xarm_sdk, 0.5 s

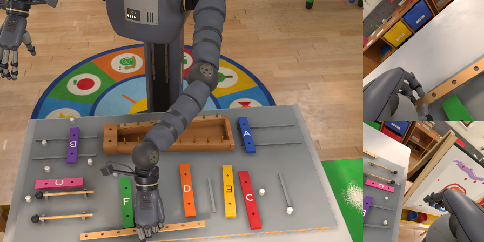R 518 -221 297, 0 0 -100, 100 0 0, 96, tips 15 -12 123, 21 106 124, 4 106 125, -13 107 122, -28 104 102. L 787 231 21, 0 0 -100, -93 -36 0, 5, tips 18 -32 107, 18 -60 108, 6 -44 69, -10 -40 61, -21 -40 55. Camera 1389 499 1104, -68 -19 -71, -28 96 1
right.set_servo_cartesian([518.2, -220.9, 297.3, -180.0, 0.0, 89.9])
right.set_gripper_position(850)
right.move_thumb(14.9, -12.0, 123.1)
right.move_index(21.1, 105.6, 124.2)
right.move_middle(3.9, 106.3, 125.3)
right.move_ring(-12.5, 106.7, 121.6)
right.move_little(-28.2, 104.3, 102.2)
left.set_servo_cartesian([786.7, 230.7, 21.5, -179.7, -0.1, -69.0])
left.set_gripper_position(46)
left.move_thumb(18.1, -31.7, 106.7)
left.move_index(18.4, -60.4, 108.0)
left.move_middle(6.3, -43.5, 69.1)
left.move_ring(-9.7, -40.2, 61.1)
left.move_little(-21.0, -40.2, 55.3)

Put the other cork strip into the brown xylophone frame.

right.set_servo_cartesian([518.0, -220.6, 297.4, -180.0, 0.0, 89.9])
left.set_servo_cartesian([696.4, 229.5, 53.0, -179.7, -1.1, -69.7])
left.set_gripper_position(0)
left.move_thumb(18.1, -39.2, 103.2)
left.move_index(19.4, -52.9, 104.5)
left.move_middle(6.3, -43.5, 65.6)
left.move_ring(-9.6, -41.2, 57.9)
left.move_little(-21.1, -40.2, 53.1)
